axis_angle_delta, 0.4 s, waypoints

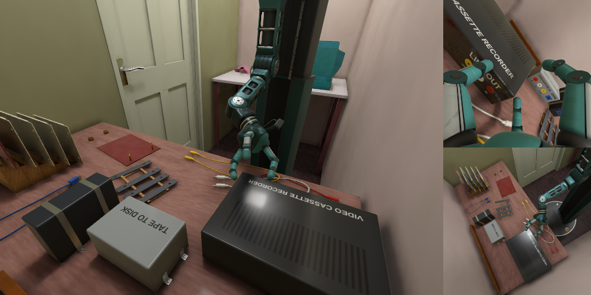R 428 222 113, 79 54 -29, 61 -74 28, 98, tips 0 -56 153, 50 29 152, -51 29 153. Base. Camera 792 462 438, -62 -59 -52, -70 72 1

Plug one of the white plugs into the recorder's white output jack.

position: 0.1 -2.2 1.2; rotation: 0.09 0.80 -0.60 16.9; gripper: 7.1; thumb: 0.0 0.7 0.0; index: -1.6 -1.0 -0.8; middle: 1.6 -0.9 -0.5
base: 0.0 0.0 0.0
